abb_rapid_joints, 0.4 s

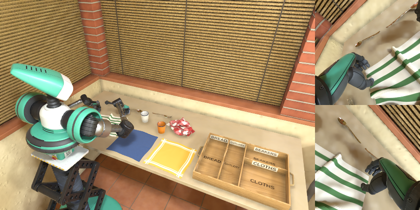R joints 56 17 -59 75 28 -64 38, 608 -20 846, 0 1 -100, 98 21 0, 38, tips 15 21 125, 21 73 126, 4 73 125, -13 74 121, -28 76 109. L joints 30 34 -33 100 18 -75 43, 553 211 842, 0 -1 -100, -99 -16 0, 38, tips 15 -20 124, 21 -73 125, 4 -73 126, -13 -74 121, -27 -76 109. Torso joints 283. Base. Camera -626 -960 1915, 76 37 -54, 44 -90 -1
T_ROB_R: MoveAbsJ [56.0,16.7,-59.4,75.1,28.2,-64.2,38.4], vmax, fine, tool0;
T_ROB_R: g_MoveTo 37.6;
T_ROB_R: Set_thumb [15.1,20.5,124.6];
T_ROB_R: Set_index [21.0,73.3,125.5];
T_ROB_R: Set_middle [4.1,73.0,125.3];
T_ROB_R: Set_ring [-12.5,73.6,121.5];
T_ROB_R: Set_little [-27.8,75.9,109.3];
T_ROB_L: MoveAbsJ [30.4,34.3,-32.7,100.0,17.9,-74.7,43.5], vmax, fine, tool0;
T_ROB_L: g_MoveTo 37.8;
T_ROB_L: Set_thumb [14.6,-20.2,124.4];
T_ROB_L: Set_index [21.0,-73.1,125.3];
T_ROB_L: Set_middle [3.9,-72.9,125.6];
T_ROB_L: Set_ring [-12.6,-73.6,121.3];
T_ROB_L: Set_little [-27.4,-76.0,109.1];
Set_torso [282.7];
Set_base [0.0,0.0,0.0];

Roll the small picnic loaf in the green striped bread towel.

T_ROB_R: MoveAbsJ [54.4,15.8,-60.0,72.4,26.7,-61.0,38.5], vmax, fine, tool0;
T_ROB_R: g_MoveTo 37.3;
T_ROB_R: Set_thumb [15.0,20.8,124.6];
T_ROB_R: Set_index [21.1,73.3,125.5];
T_ROB_R: Set_middle [4.1,72.9,125.3];
T_ROB_R: Set_ring [-12.6,73.8,121.5];
T_ROB_R: Set_little [-27.6,76.6,109.3];
T_ROB_L: MoveAbsJ [29.3,33.4,-33.4,97.4,16.2,-72.0,44.1], vmax, fine, tool0;
T_ROB_L: g_MoveTo 37.9;
T_ROB_L: Set_thumb [14.5,-20.2,124.5];
T_ROB_L: Set_index [21.7,-73.8,125.4];
T_ROB_L: Set_middle [3.9,-73.7,125.7];
T_ROB_L: Set_ring [-12.6,-73.5,121.3];
T_ROB_L: Set_little [-27.3,-75.9,109.1];
Set_base [0.1,0.0,0.0];
